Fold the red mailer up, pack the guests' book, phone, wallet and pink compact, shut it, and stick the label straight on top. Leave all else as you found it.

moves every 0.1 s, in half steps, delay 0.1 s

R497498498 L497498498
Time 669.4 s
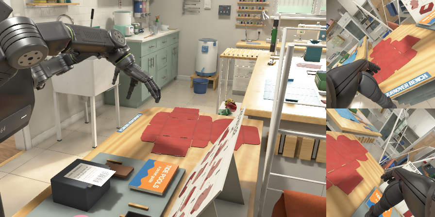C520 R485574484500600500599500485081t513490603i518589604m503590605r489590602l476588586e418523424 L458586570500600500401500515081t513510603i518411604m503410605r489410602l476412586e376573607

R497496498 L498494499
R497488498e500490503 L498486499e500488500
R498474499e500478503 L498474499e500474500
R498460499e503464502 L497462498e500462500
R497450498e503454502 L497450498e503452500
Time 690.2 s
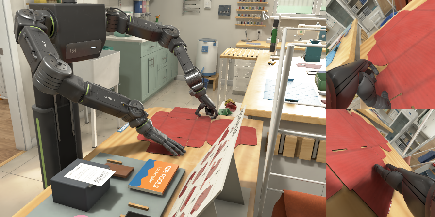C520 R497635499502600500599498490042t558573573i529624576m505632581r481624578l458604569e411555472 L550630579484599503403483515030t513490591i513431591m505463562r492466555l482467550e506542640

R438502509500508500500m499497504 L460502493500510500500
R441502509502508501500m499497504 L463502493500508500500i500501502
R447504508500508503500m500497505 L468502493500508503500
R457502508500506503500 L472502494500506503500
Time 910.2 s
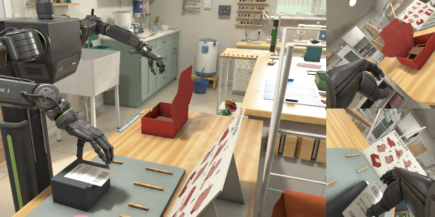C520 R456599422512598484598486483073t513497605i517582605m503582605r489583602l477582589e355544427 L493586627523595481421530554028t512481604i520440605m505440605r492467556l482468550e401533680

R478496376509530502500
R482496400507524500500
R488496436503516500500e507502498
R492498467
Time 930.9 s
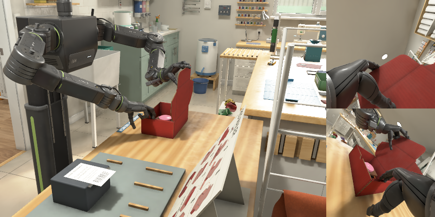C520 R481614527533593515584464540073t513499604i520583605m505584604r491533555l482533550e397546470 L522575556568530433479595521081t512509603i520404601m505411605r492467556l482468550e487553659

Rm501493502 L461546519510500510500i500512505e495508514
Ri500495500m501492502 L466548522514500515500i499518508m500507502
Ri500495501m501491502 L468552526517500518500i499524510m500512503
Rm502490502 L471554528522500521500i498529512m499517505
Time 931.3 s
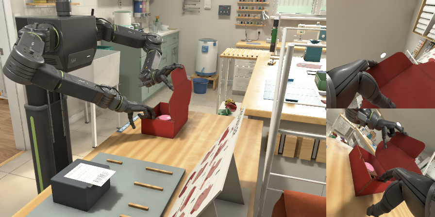C520 R481614527533593515584464540072t513499604i520582604m504585605r491533555l482533550e397546470 L513581560566538435473593527081t512509603i522399599m506405603r492467556l482468550e486555663

Rm502489502 L477544528522500521500i497528509m499513503
Rm501489502 L480538523524500525500i497519505m500508502
Ri499496501m501489502 L488538516525500526500e502478511
L501540508522500524500i498508501m500501500e504480501
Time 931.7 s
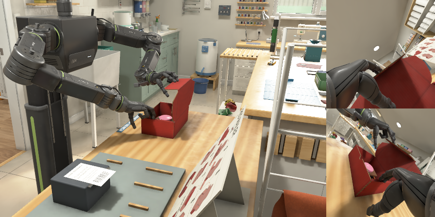C520 R482614527533593515584463540071t513499604i521580605m506583605r491533555l482533550e397546470 L510588563561553441462585537078t512509603i521420607m505417607r492467556l482468550e485555666

Rm501488502 L510538503517500518500i498504501m499500500
L510526500510500510500i499499500m499500500
Rm501488501 L494510508t500496501i500494498m499504499
Rm500487501 L462494534t500491502i501490498m500502500r500499499
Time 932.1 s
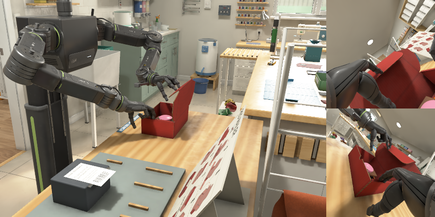C520 R482613527533593516584463540070t513499604i520580606m505583605r491533555l482533550e397546470 L510594564555563446455577545078t512509603i519425608m505412606r492467556l482468550e485552666

Ri499498500 L438482566t501486503i501495499m500505501r500500498l500500498e479488562
Ri498498500 L447480598t501483502i501500500m500507501r500500497
R499510502 L477482615i500503500l501500498
R497494500m501487501 L510494620500498503500t499510498i500495498m500499499r500500499
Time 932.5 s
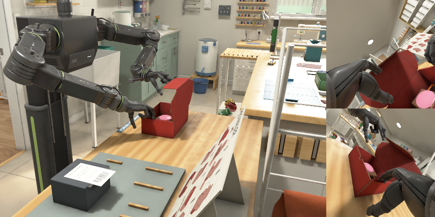C520 R482613528533593516584463540070t513499604i520580605m505582605r491533555l482533550e397546470 L502591577555564446455577545061t513493606i520421607m505419606r492467554l482467548e482551676

R500480493499504502500t500496500i499502500m501490501 L536504616502496504500t499514498i500495498r500500502l500500501e432470601
R507470478502514491500i500503500 L559522601505492506500r500500502
R513468460506524479500i501504500m500503500 L578534583507490508500
R516474445506530472500m500509499 L593542562507488508500l500500501
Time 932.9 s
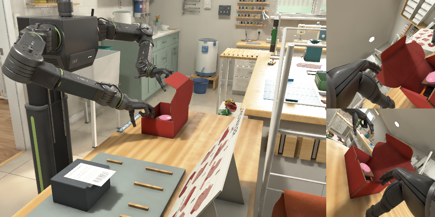C520 R483610525536592514585461536069t513495604i519581605m506573606r491533555l482533550e395545470 L510594596555567449451575545075t512504604i520417605m506416605r492467555l482468549e470546694

R518480436507532468500m499510499 L602540541507490508500
R519484434506534465500e454552505 L603536502e535504459
R521484436506534465500 L596528472503496502500e551504438
R524484438508534466500 L579518457
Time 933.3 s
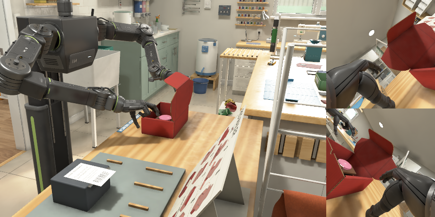C520 R488606513558581508580442515076t513495604i520583605m505583605r491533555l482533550e384555470 L530602601554571454446571545076t512505604i520417605m506416605r492467555l482468550e473546691

R531486441507530468500 L559510461
R550488453505522476500 L531504478
R565492466502512487500 L510500490
R568496476
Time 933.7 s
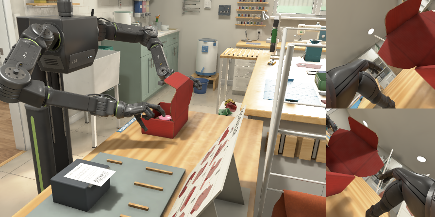C520 R495604504569572502572431502076t513495604i520583605m505583605r491533555l482533550e384560471 L538603596554571455445570545076t512505604i520417605m506416605r492467555l482468550e477548685

R556498485500502497500
R533498492
hold
hold
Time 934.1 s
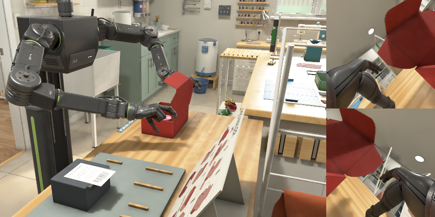C520 R504603501571571501571429501076t513495604i520583605m505583605r491533555l482533550e391564474 L538603596554571455445571545076t512505604i520417605m506416605r492467555l482468550e478548684

hold
hold
R495498516 L492500494
R492498531 L484500488
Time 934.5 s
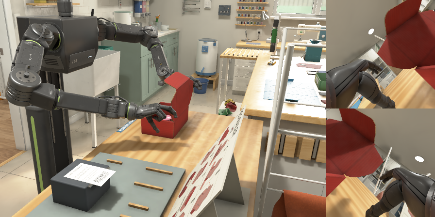C520 R504603501571571501571429501076t513495604i520583605m505583605r491533555l482533550e391564474 L538603596554571455445571545076t512505604i520417605m506416605r492467555l482468550e478548684

R493498537 L481500486
R494498528 L481498486
R496498519 L484498485
R492498511 L484498485
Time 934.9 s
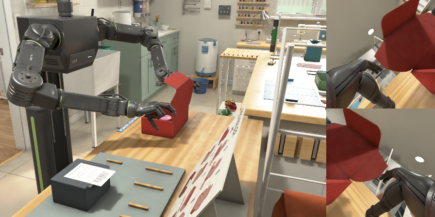C520 R503603507571571501571429501076t513495604i520583605m505583605r491533555l482533550e392565474 L535603593554571455445571545076t512505604i520417605m506416605r492467555l482468550e478548684

R486498509 L484500491
R479498512 L485498496
R474498515i501501500e492494497 L482498501
R473498520e492494497 L478498503i501500500
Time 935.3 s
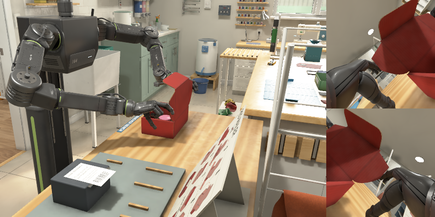C520 R501603508571571501571429501076t513495604i519583605m505583605r491533555l482533550e391564474 L533603592554571455445571545076t512505604i519417605m506416605r492467555l482468550e478549683

R472498524500500500500e494496498 L472498504
R474498528 L466498502i502499500
R476500532 L464498498i503499500
R478500536i503502499 L460498493
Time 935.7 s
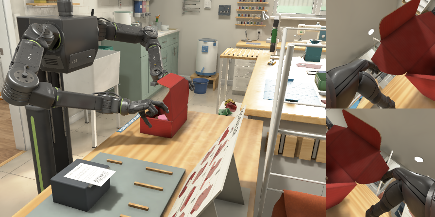C520 R496603512571571500571429500075t513495604i517582606m505583605r491533555l482533550e389563473 L528603593555571455445571545075t512505604i517418605m506416605r492467555l482468550e477548685

R482498541i504503499 L460498487i504498500e505498494
R489496539499496502500i504503499 L462498484i504498500
R500480530498480506500i505502499 L466500482i504499500
R509462522497464510500i505501500 L468496479503504500500i504500500
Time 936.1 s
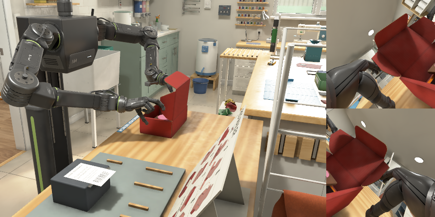C520 R493603518571571502571429501076t513495604i519584605m505583605r491533555l482533550e389565474 L521603591555571455445571544077t512505604i519415605m506416605r492467555l482468550e477549685

R508464519497468510500 L481478478505520504500i503501500
R500478523 L490460480508536506500
R497492528 L493462482508532506500
R498496529500498500500 L485478484
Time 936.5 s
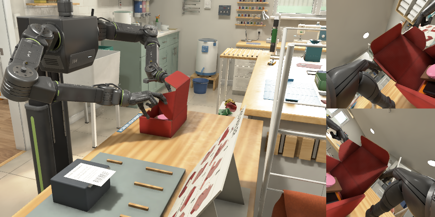C520 R495598522566575511573433513076t513495604i521583606m505583605r491533555l482533550e390559472 L518599587547573451450568554075t512505604i521418606m506416605r492467555l482468550e477546686

R502498521i501503499 L483492480i501497499
R502496504t500504500i500499500m500497500 L484498478e513496482
R495490466t500509500i499493500m500492500 L489498482i501496499e512500481
R490482433503498502500t500513500i499489500m500488500 L495496496t500496500i500501499m500503500e505494494
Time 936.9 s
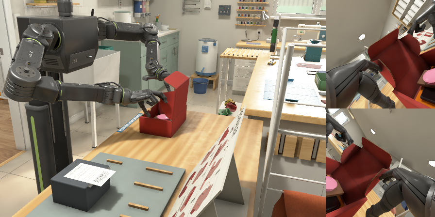C520 R495597523566575512573433513068t513499604i520579606m505580605r491533555l482533550e390559472 L516598583544575450452567557075t512505604i520418605m506416605r492467555l482468550e478544684

R495478426512496514500t499512500i500489500m500488500 L514490528499502502500t500491500i500507500m500509500
R503476440524492525500t500502500i500501500m500499500 L534482555499502504500t500487500i500512500m500512500
R509476462531490533500t500508500i500498500m500497500r500501499l501500499 L545478561498504519500t500488500i500512500m500512500
R512476474534490535500t501515499i499493500m500493499r500500498l501500498 L543476547498506533500t500496500i500502500m500502500
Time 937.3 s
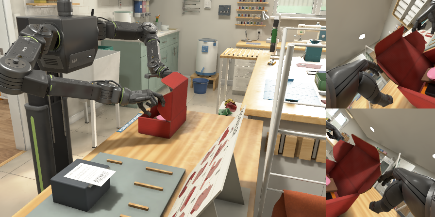C520 R494594513557579521579440510052t513508604i520573606m505572605r491533555l482533550e387553470 L519596589542575449451566557054t512494604i520428605m505426605r492467555l482468550e476543688

R513478480534490535500t500503500i500497500m500495500r500500501l501500500 L534476528497508545500t501485499i499507500m500507499r500499498l500499499
R514480478535492536500t500499500m500499500r500500501 L526478515497510548500t500499500i500503500m500502500r500499500l500500501
R512480474533492537500t499495500i500500499m500501500l500500501 L523478510496510549500t500495500i500504500m500504500l500500501
R512478474533492537500e563400522 L521478508496510549500t500504500i500499500r500500501
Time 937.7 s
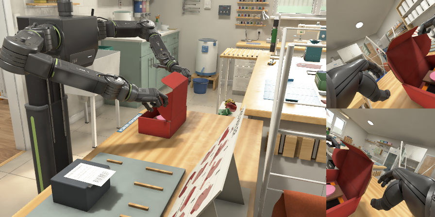C520 R496591510537583543590457504041t513514604i520569606m505567605r491534555l482533550e393538469 L525592594517582446438552559040t513485604i520434605m505432605r492466555l482467550e473538692

R512478477533490537500i500498500e562422527 L523478510496510549500i500499500
R516482479530490537500t500499500e560452527 L524478508499510549500
R533490489528490533500e572482531 L522480507499510549500
R549500501523492530500e581506535 L523482502497510548500
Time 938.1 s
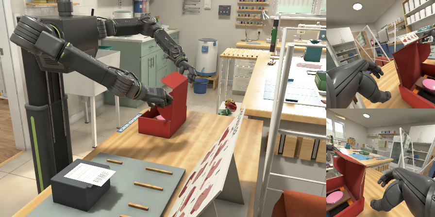C520 R500587506513577562598480504042t512512604i520567605m505567605r491534555l482533550e407523474 L529588595484581444428529563042t513488604i520433605m505434605r492466555l482467550e476532688

R561508515516496519500e577524535 L531492485498508543500
R558512523e561532528 L538500469498506536500
R538510519e535530516 L537506450500504523500
Re517516508 L531510445500502510500
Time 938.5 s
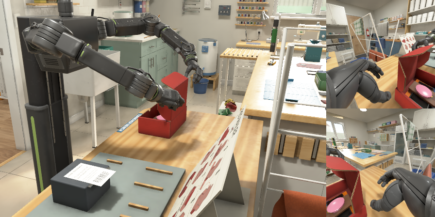C520 R509589509505573568599489505042t512512604i520566606m505567605r491534555l482533550e416526479 L534588592464574444426513566042t513488604i520433605m505434605r492466555l482467550e481532680

R502500501 L517508460
hold
hold
hold
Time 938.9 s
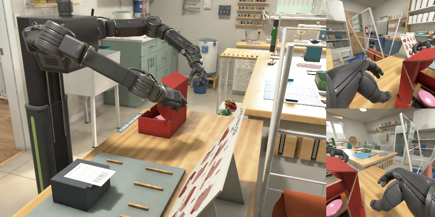C520 R510589510505573568599489504042t512512604i520566606m505567605r491534555l482533550e418528479 L537589585461573444426512567042t513488604i520433605m505434605r492466555l482467550e485533671

hold
R494498518500504500500 L488498476500502500500
R492500534500506500500 L477498453500506500500
R495498544 L473498445
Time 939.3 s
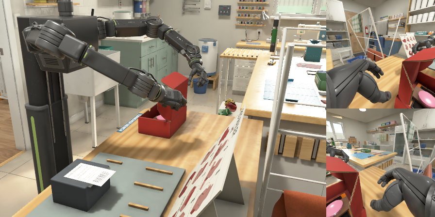C520 R510589511506573568599489503042t512512604i520566606m505567605r491534555l482533550e418528479 L536589583461573445427512567042t513488604i520433605m505434605r492466555l482467550e485533671

R501498543 L475498454
R500498537 L474498471
R492498531 L474498485
R485498526 L473498492
